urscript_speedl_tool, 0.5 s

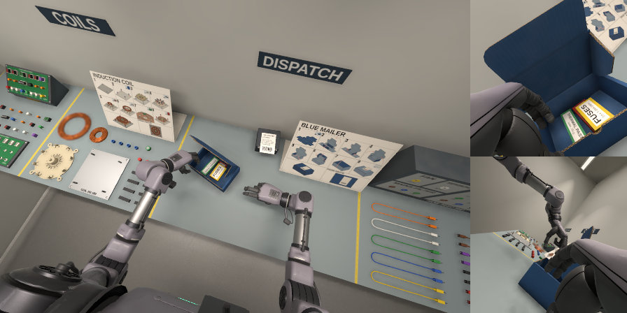R 81 841 134, -55 81 20, -76 -59 29, 72, tips 15 3 125, 24 90 126, 5 90 125, -11 40 66, -27 38 60. L -200 803 263, 18 98 3, -61 14 -78, 41, tips 15 -19 124, 23 -75 125, 5 -75 125, -11 -40 66, -27 -38 59. Base. Camera 1788, 0 93 36, 100 0 0

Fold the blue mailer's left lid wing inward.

speedl(in_tool([0.000, 0.000, 0.000, 0.00, 0.00, 0.00]), a=5) # right
rq_move(64) # right
set_thumb([0.000, 0.000, 0.000]) # right
set_index([0.000, 0.000, 0.000]) # right
set_middle([0.000, 0.000, 0.000]) # right
set_ring([0.000, 0.000, 0.000]) # right
set_little([0.000, 0.000, 0.000]) # right
speedl(in_tool([0.020, 0.008, 0.095, -0.03, -0.19, -0.06]), a=5) # left
rq_move(141) # left
set_thumb([0.000, 0.006, 0.001]) # left
set_index([0.000, -0.002, 0.001]) # left
set_middle([0.000, -0.002, 0.001]) # left
set_ring([0.000, 0.000, 0.000]) # left
set_little([0.000, 0.002, 0.000]) # left
set_base([0.000, 0.000, 0.000])
